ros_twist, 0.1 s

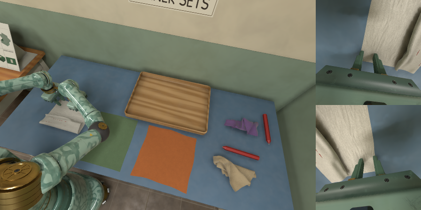R 505 -75 18, 0 0 -100, 100 -8 0, 28. L 521 83 18, 1 -1 -100, -100 8 -1, 28. Base. Camera 118 -584 874, 53 7 -85, 22 -97 5

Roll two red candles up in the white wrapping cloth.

right_twist: {linear: {x: -0.002, y: 0.002, z: -0.012}, angular: {x: 0.00, y: 0.00, z: 0.00}}
right_gripper: {position: 0.028}
left_twist: {linear: {x: -0.002, y: 0.002, z: -0.013}, angular: {x: 0.00, y: 0.00, z: 0.00}}
left_gripper: {position: 0.028}
cmd_vel: {linear: {x: 0.000, y: 0.000}, angular: {z: 0.00}}
